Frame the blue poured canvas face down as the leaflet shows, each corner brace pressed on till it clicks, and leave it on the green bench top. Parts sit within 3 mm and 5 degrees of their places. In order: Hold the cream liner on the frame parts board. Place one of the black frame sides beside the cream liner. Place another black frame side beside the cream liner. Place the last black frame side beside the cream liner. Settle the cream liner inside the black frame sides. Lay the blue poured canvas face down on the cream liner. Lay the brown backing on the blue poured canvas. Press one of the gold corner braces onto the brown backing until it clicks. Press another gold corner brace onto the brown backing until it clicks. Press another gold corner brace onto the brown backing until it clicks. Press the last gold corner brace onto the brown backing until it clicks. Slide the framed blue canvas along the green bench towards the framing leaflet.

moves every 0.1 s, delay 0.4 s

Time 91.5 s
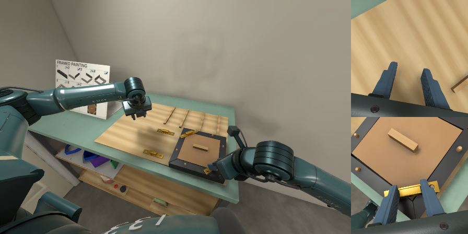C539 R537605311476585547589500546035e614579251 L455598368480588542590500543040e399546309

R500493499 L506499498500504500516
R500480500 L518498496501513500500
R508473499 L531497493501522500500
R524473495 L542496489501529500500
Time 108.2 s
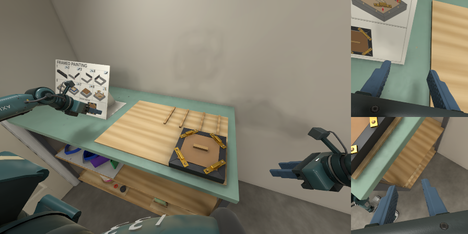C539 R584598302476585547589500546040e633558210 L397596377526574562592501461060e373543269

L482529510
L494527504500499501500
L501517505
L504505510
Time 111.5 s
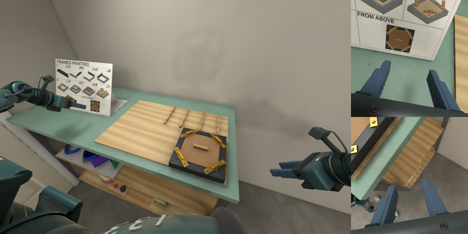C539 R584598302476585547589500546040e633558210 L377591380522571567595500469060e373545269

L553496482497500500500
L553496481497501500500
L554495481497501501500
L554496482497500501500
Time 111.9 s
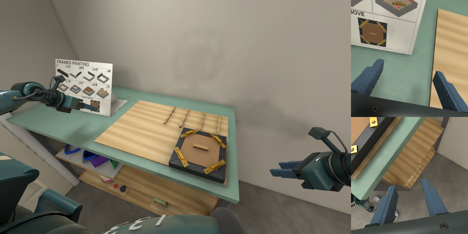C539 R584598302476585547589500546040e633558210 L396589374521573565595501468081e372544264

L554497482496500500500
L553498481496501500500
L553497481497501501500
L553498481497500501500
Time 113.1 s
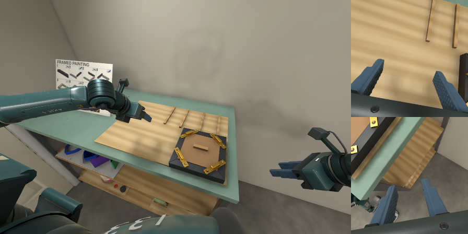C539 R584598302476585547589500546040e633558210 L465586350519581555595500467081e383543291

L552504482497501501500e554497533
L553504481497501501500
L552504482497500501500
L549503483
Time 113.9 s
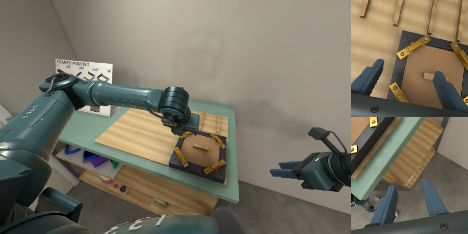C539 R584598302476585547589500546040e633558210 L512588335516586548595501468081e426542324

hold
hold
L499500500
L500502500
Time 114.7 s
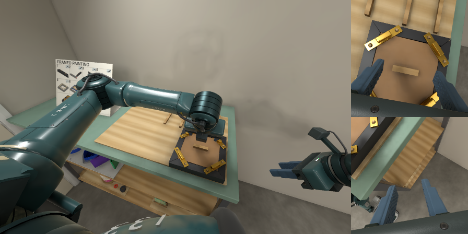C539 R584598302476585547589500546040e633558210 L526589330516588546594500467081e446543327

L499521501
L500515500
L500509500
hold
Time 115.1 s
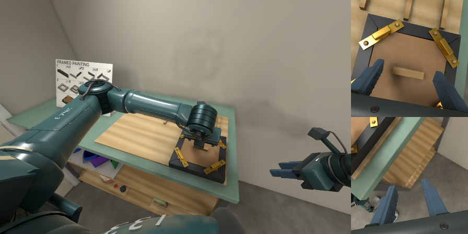C539 R584598302476585547589500546040e633558210 L526600331516588545594500466081e445547327

hold
L500499500500500500460
L500499500500500500460
L500500500500500500463
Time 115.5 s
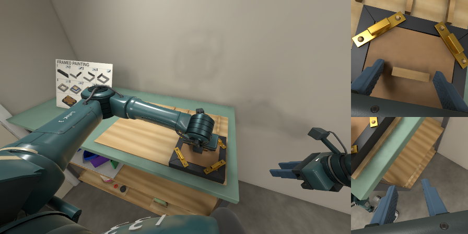C539 R584598302476585547589500546040e633558210 L526606331516588545594500466081e444551327

hold
L500500500
hold
hold
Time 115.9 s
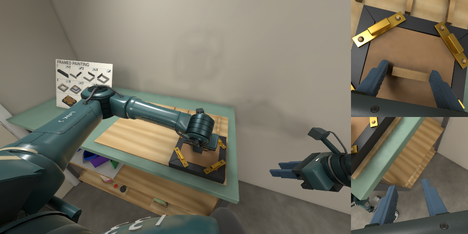C539 R584598302476585547589500546040e633558210 L526605331516588545594500466063e444551327

L501500500
L500499501
L496494502
L488489503
L475490506
L463493508501499500500
L457496509e456495491
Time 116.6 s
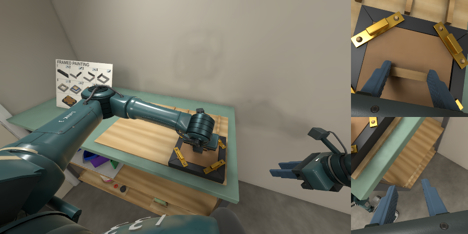C539 R584598302476585547589500546040e633558210 L526605331516588545594500466059e444551327

L457498509500499500500e454494488
L456499510e454494484
L456499510500499500500e453496480
L457497510501498500500e457496478
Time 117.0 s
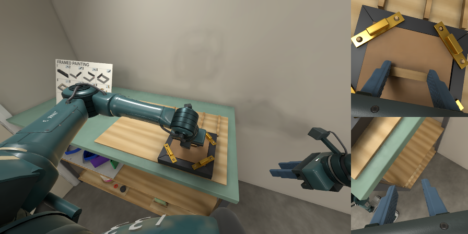C539 R584598302476585547589500546040e633558210 L513602334516587546594500467059e433550325

L457498509e459496475
L457498509e459496471
L457498510500499500500
L456499510500498500500
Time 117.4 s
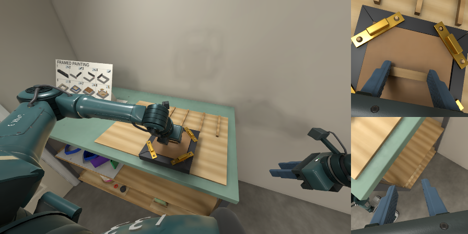C539 R584598302476585547589500546040e633558210 L494603338516588546595500468059e413548318

L457499510
L457498510501498500500
L457498510
L457498509
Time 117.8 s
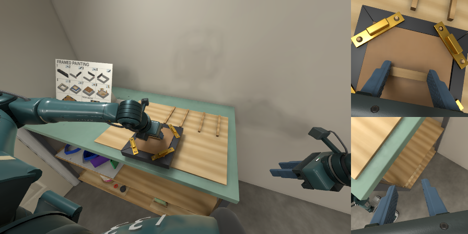C539 R584598302476585547589500546040e633558210 L475602342515588546595500469059e395546306

L457498510501499500500
L457498510501498500500
L456498510
L456498510500498501500
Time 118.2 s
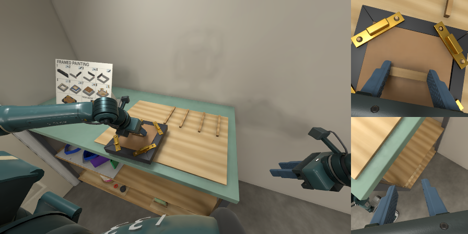C539 R584598302476585547589500546040e633558210 L458602346514588546596500471059e382545290

L457498511
L458498513
L458498514
L458499515e497501489
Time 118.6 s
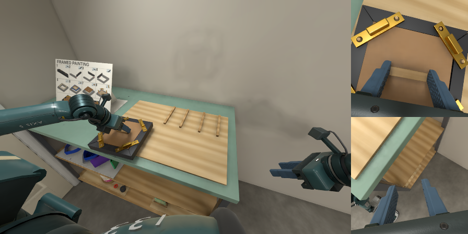C539 R584598302476585547589500546040e633558210 L437602351514587546596500472059e375544275

L458499516e497502493
L458499516501499500500e498501496
L458498516e499500499
L459499516e501501502
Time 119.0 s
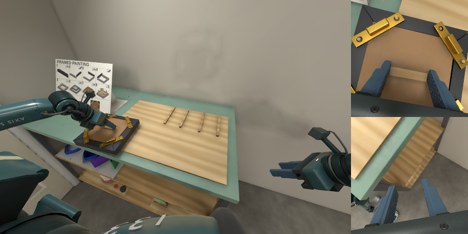C539 R584598302476585547589500546040e633558210 L418602356513588546596500473059e373543267

L460499516501500501500e501501506
L461499515e502500507
L463498514e502500509
L471499511e502501509
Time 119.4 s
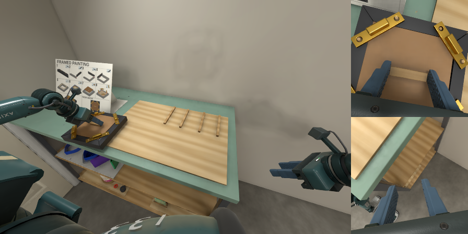C539 R584598302476585547589500546040e633558210 L400603363513588546596500473059e373543265

L480499507
L490498503
L497498501
hold
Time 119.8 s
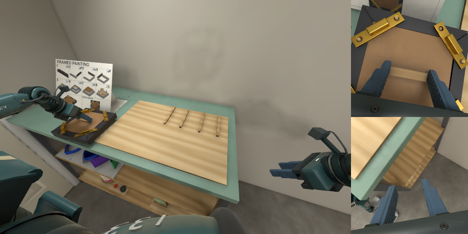C539 R584598302476585547589500546040e633558210 L384603369513588546596500473059e373544268

hold
hold
L500500499
L500502498
L500504498500500499500
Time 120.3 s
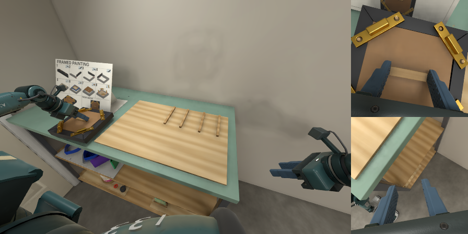C539 R584598302476585547589500546040e633558210 L380603371512588547596501473059e374544270

L500504498
L500503499
L500503499
L500504499
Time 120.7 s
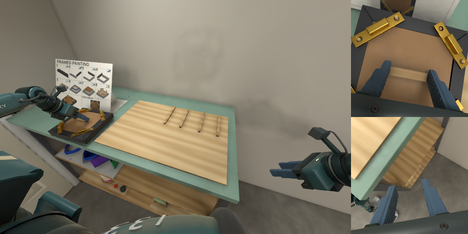C539 R584598302476585547589500546040e633558210 L380604371513588547596500473059e374544270

L500503499
L500502499
L500501499
L500501499
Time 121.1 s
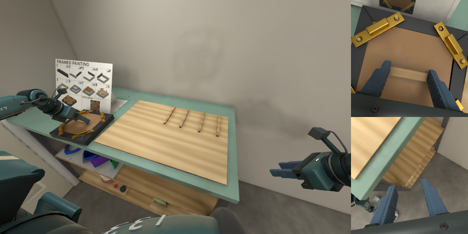C539 R584598302476585547589500546040e633558210 L380606370513587547596500473059e374544270

L500498500
hold
hold
hold
hold
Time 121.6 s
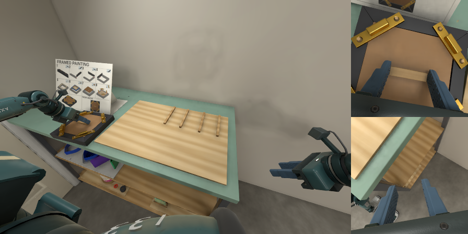C539 R584598302476585547589500546040e633558210 L380608370513588546596499473059e374544271

hold
L500500500500500500515
hold
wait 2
L499497500
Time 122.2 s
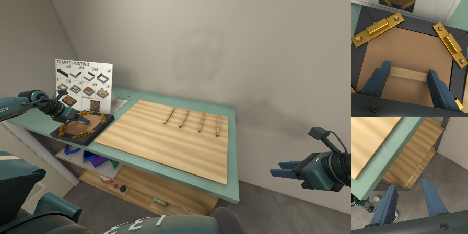C539 R584598302476585547589500546040e633558210 L380608370513588546596499473059e374544271

L500486500
L501473499500500500536
L502461497
L504454493
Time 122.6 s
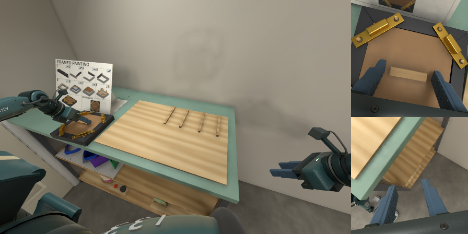C539 R584598302476585547589500546040e633558210 L380608370513588546596499473074e374544271

L508453487
L511456483
L510462482
L509469484
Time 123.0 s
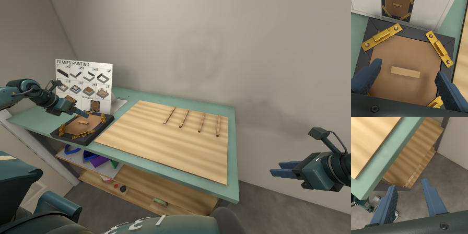C539 R584598302476585547589500546040e633558210 L380594369513588546596499473092e373543269

L507477488e498503494
L505484492500501500500e499503498
L503492496e500501499
Le499500500
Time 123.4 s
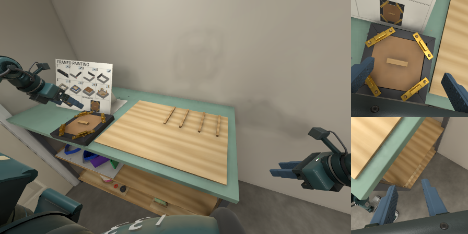C539 R584598302476585547589500546040e633558210 L384576362513587547596500474110e372543263

hold
hold
hold
hold
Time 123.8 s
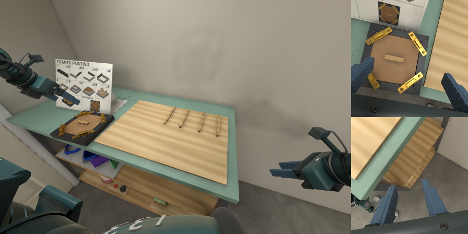C539 R584598302476585547589500546040e633558210 L386570359513587547596500473110e372543261

hold
hold
hold
hold
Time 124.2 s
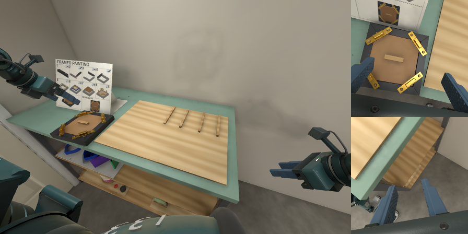C539 R584598302476585547589500546040e633558210 L386570359513587547596500473110e372543261

hold
hold
hold
hold
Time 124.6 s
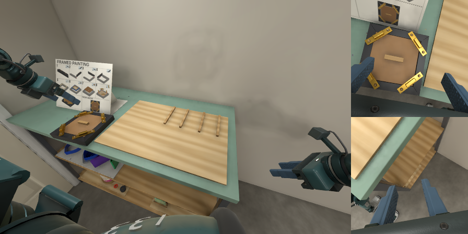C539 R584598302476585547589500546040e633558210 L386570359513587547596500473110e372543261

done
